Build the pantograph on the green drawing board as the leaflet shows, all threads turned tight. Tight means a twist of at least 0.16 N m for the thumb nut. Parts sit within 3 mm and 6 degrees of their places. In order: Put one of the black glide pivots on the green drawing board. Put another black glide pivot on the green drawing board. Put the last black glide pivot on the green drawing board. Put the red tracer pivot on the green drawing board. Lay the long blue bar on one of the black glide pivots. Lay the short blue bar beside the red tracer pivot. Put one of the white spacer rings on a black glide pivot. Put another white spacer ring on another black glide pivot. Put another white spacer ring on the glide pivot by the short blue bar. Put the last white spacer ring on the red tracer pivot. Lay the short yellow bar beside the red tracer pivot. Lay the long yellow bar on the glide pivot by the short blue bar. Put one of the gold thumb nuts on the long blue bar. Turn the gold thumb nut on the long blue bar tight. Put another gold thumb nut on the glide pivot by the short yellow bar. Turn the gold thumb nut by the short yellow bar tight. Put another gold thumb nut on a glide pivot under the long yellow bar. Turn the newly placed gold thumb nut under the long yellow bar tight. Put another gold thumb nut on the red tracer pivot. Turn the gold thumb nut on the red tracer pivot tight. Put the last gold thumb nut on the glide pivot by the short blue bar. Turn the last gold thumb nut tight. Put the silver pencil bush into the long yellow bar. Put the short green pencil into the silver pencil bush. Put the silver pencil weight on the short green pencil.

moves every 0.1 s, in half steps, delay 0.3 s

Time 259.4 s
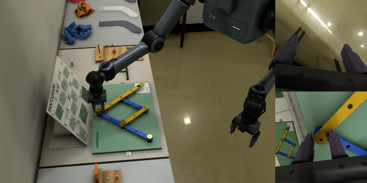C543 R448793531500600501598500520034e521715580 L621776469500600500565500424094e675727541

R498498498500394498500
R500498498500394500500
R500500500500394500500
R502502500500402498500
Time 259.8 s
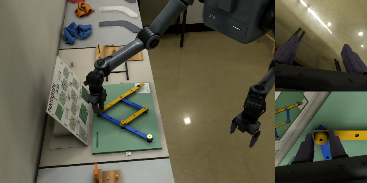C543 R448793531500600500550500586034e515712583 L621776469500600500565500424094e675727541

R500498500500440498500
R500498500500480500500
hold
hold
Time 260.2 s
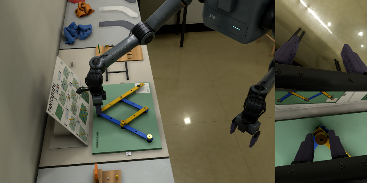C543 R448793531500600500477500597034e508705582 L620776469500600500565500424094e675727541

R498500500500502500465
hold
hold
hold
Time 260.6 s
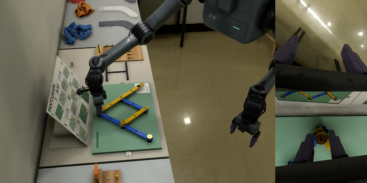C543 R448793531500600500473500596034e507704582 L621776469500600500565500424094e675727541

hold
hold
R500500500500508500500
R500500498500546500500e514516502
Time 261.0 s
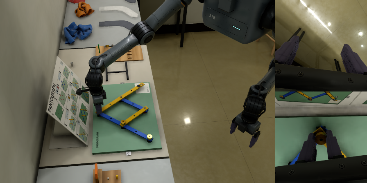C543 R448793531500600500474500597025e507704582 L620776469500600500565500424094e675727541

R500500498498586500500
R500500498498604500500
R500500498500608500500
R500500498500608500500
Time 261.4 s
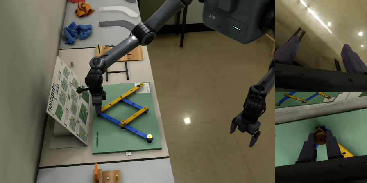C543 R448793531500600501499499600024e508705582 L620776469500600500565500424094e675727541

R500500498500608502500
R500500498500608502500
R500500500498608500500
R498500500498608500500
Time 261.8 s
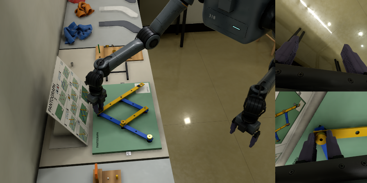C543 R448793531500600500573499568024e515711582 L621776469500600500565500424094e675727541

R498500498500606500500
R500500498502606502500
R500500498500608502500e515500474
R498500500500608502500
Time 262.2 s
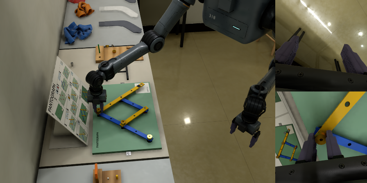C543 R448793531501600500600499491024e520715580 L621776469500600500565500424094e675727541

R498500500500606500500
R498500500500606500500
R498500500500608502500
R500500500502608502500
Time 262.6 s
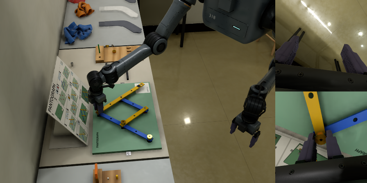C543 R448793531500600500560500420024e523715575 L621776469500600500565500424094e675726541

R500500500502606500500
R498500500500606500500
R500500500500608500500
R500500500500608500500
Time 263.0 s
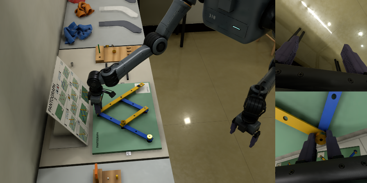C543 R448793531500600500480500402024e523711569 L621776469500600500565500424094e675727541

R500502500500606500500
R500502500500606500500
R500502500500608500500
R500502500500606500500
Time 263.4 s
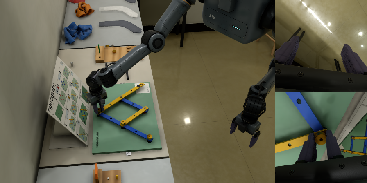C543 R448793531500600500414500449024e519704563 L620776469500600500565500424094e675727541

R500502500500606500500
R500502500500608500500
R500502500500608500500
R500502500500608500500
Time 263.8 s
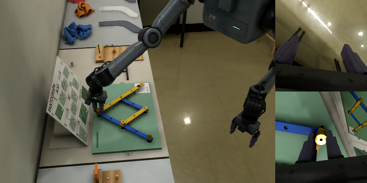C543 R448793531500600500404500529024e515697560 L620776469500600500565500424094e675726541

R500502500500600500500e500500500
R500502500500562500500
hold
hold
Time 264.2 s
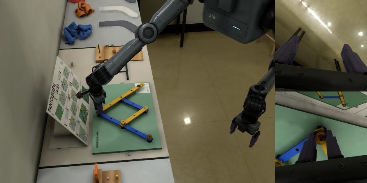C543 R448793531500600500457500590024e511692561 L620776469500600500565500424094e675727541

hold
R500502500498500500510
hold
hold
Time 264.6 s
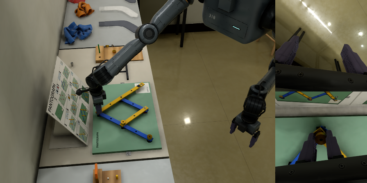C543 R448793531500600501474500597024e511693561 L620776469500600500565500424094e675727541

hold
hold
hold
R498498500500492500500
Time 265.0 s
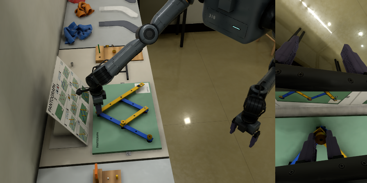C543 R448793531500600500475500597027e512693560 L620776469500600500565500424094e675727541

R498498500500452500500
R500500500500412500500
R502502498500394500500
R500500498500392500500
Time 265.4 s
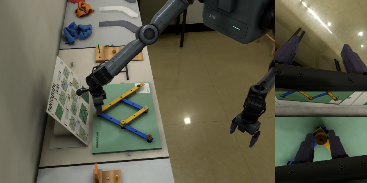C543 R448793531500600500467500594034e512693561 L620776469500600500565500424094e675727541

R500500500500392500500e523530503
R500500500498392500500
R502502500500392500500
R500500500500392500500
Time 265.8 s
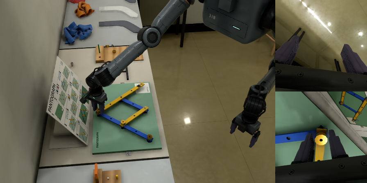C543 R448793531500600500409500542034e514696560 L620776469500600500565500424094e675727541

R500500500500394500500
R500500500500392500500
R500500500500392500500
R498500502500392500500
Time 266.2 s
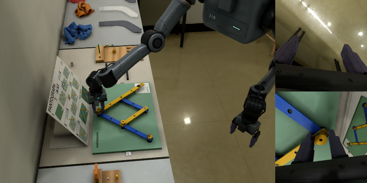C543 R448793531500600500408500460034e519703562 L620776469500600500565500424094e675727541

R500500502500392498500
R500500500500394498500
R500500500498394500500
R500500500498394500500
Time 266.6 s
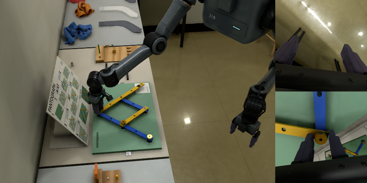C543 R448793531500600501469501405034e522710568 L620776469500600500565500424094e675727541

R500502502500394500500
R498500500500394500500
R498498500500394498500
R500500500500394498500
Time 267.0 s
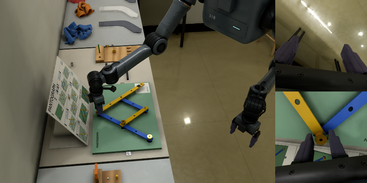C543 R449793531500600501550501413034e524715574 L621776469500600500565500424094e675727541

R500500500498392500500
R500500500498394500500
R500500500500394498500
R500500498500392498500
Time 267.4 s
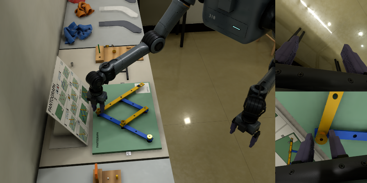C543 R448793531500600501598500479034e521715579 L620776469500600500565500424094e675727541

R498498498498394500500
R500500500498394500500
R500500500500394498500
R500500500500392498500
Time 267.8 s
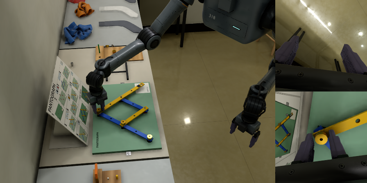C543 R448793531500600500581500559034e516712582 L620776469500600500565500424094e675727541

R498498498500394500500
R500500500500400500500
R500500502500440500500
R500498500500482500500
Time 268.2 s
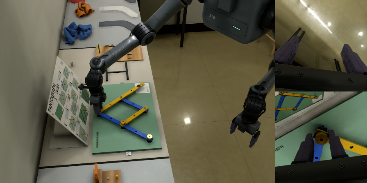C543 R448793531500600500511500599034e508706582 L620776469500600500565500424094e675727541

hold
R500500498500500498500
hold
hold
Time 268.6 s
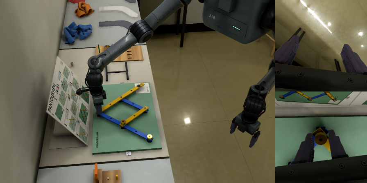C543 R448793531500600500474500596034e505702582 L620776469500600500565500424094e675727541

R502500502500500500466
hold
hold
hold
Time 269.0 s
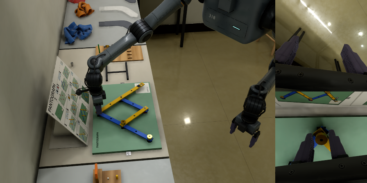C543 R448793531500600500474500596034e505701581 L620776469500600500565500424094e675727541

hold
hold
R500500498500508500500
R500500498500548502500
R498500498500588502500
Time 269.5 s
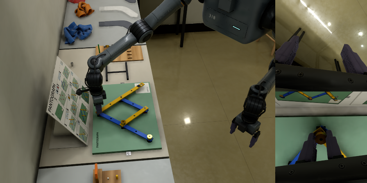C543 R448793531500600500473500596024e505701581 L621776469500600500565500424094e675727541

R498500500498604500500e527534509
R498500500498608500500
R498502500500608502500
R498502500500606502500
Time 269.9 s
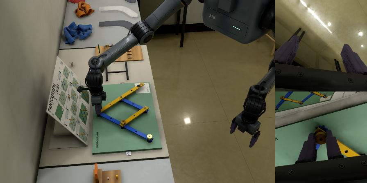C543 R448793531500600501509499600024e507704582 L621776469500600500565500424094e675727541

R500502500500606500500
R500502500500608500500
R500502500500608502500
R500502500500608502500
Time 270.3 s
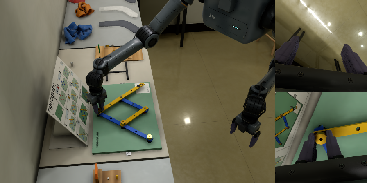C543 R448793531500600500580500560024e514711582 L621776469500600500565500424094e675726541

R500502500500606500500
R500502500500606500500
R500502500500608500500
R500502500500608500500
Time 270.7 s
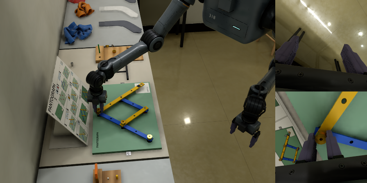C543 R448793531500600500598500480024e520715581 L621776469500600500565500424094e675726541

R500502500500606500500
R500502500500606500500
R500502500500608500500
R500502500502608500500
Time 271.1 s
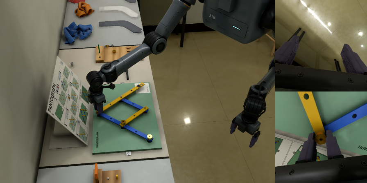C543 R448793531500600500551500414024e523715576 L620776469500600500565500424094e675726541

R500502500502606500500
R500502500500606500500
R500502500500608500500
R500502500500608500500
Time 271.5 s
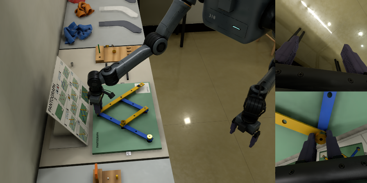C543 R448793531500600500470500405024e523712570 L620776469500600500565500424094e675726541

R500502500500606500500
R500502500500606500500
R500502498500608500500
R500502498500608500500
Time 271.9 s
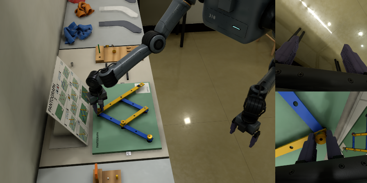C543 R448793531501600500409500459024e520705564 L620776469500600500565500424094e675726541

R500502500500610502500
R500502500500610500500
R500500500500608500500
R500500502502602500500
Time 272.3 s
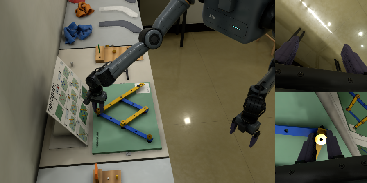C543 R448793531501600500408501539025e516698561 L620776469500600500565500424094e675726541

R500500500500564500500
R500500500500522500500
hold
hold
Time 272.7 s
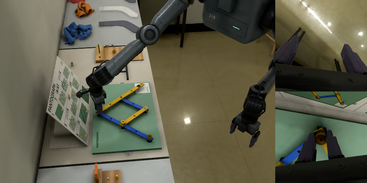C543 R448794531500600500465500593024e511693561 L620776469500600500565500424094e675727541

R500500500500530500500
R500500500500554500500
R500500500500538500500
R500500500
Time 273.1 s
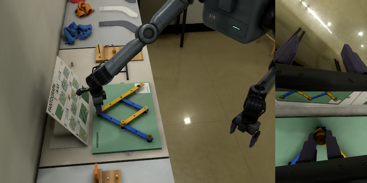C543 R448794531500600500474500596024e511692561 L620776469500600500565500424094e675727541

hold
hold
R500500500500504500513
hold
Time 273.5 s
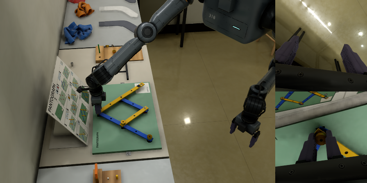C543 R448794531500600500498500600023e510691561 L620776469500600500565500424094e675726541

hold
hold
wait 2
R500486500
R500460500
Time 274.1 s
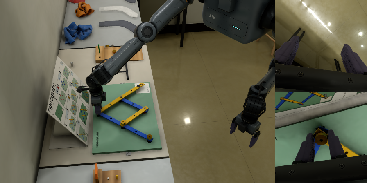C543 R448794531500600500498500600036e510691561 L620776469500600500565500424094e675727541

R504456516500486500500
R506476550500462500500
R509494575500444500500e542558511
R508500584500438500500e531558526
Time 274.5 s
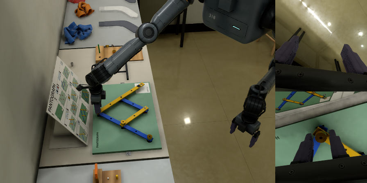C543 R448789531500600500499500600036e512692559 L620776469500600500565500424094e675727541

R506500580500436500500e522550534
R505500578502438500500e515546539
R506502580502438500500
R506502582500438498500
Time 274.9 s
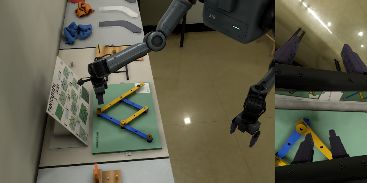C543 R449786545500600499463500593036e522703560 L621776470500600500565500424094e675726541

R506500582500438500500e506542566
R504500580500438500500e511552591
R508502580500438500500e513552611
R508502580500438500500e526548612
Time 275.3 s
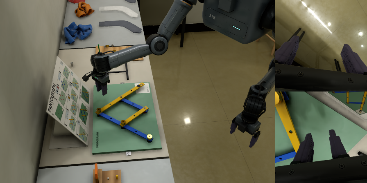C543 R451786563500600500424500565036e524712569 L621776469500600500565500424094e675727541

R507502578500438498500e536540596
R507502578500438498500
R508500580500438500500
R506500580500438500500
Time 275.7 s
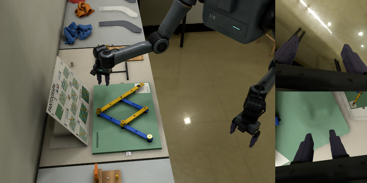C543 R452786580499600500403499523036e528724592 L620776469500600500565500424094e675727541

R506500580500440500500
R506500580498440500500
R506500580500440500500
R505500578500440500500
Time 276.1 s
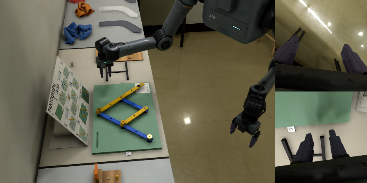C543 R453786598500600500403501474036e535729605 L620776469500600500565500424094e675726541

R505500578500438500500
R508502580500438500500
R507500578500440502500
R505500578500438502500
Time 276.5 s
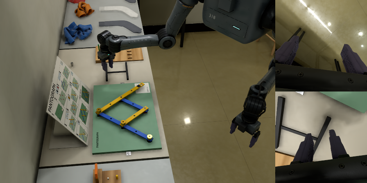C543 R455786616501600500426500433036e540730611 L621776469500600500565500424094e675726541

R505500578500438500500
R506500580502440500500
R506500580502440500500
R505500578500438500500
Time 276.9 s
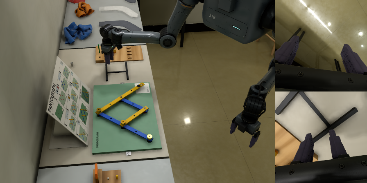C543 R456786634500600500466500406036e543731614 L621776469500600500565500424094e675726541

R505500578500438500500
R505500578500440500500
R506498580500440500500
R506498580500438502500
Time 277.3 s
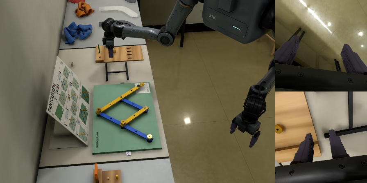C543 R457786651500600500513500401036e541730618 L621776469500600500565500424094e675726541

R507502576500440502500
R507508572500444500500
R505520556502458500500
R501536526502480500500
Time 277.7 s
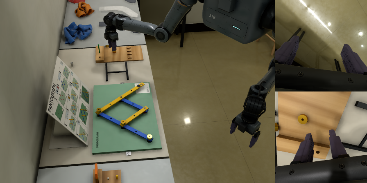C543 R459786669500600500557500418036e537728625 L620776469500600500565500424094e675726541

R500538504500496500500
R502520498
R500504500
hold
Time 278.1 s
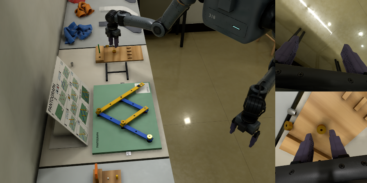C543 R459791681500600500580500440036e535724632 L620776470500600500565500424094e675726541

hold
hold
R498520500500504500500
R498540500500508500500
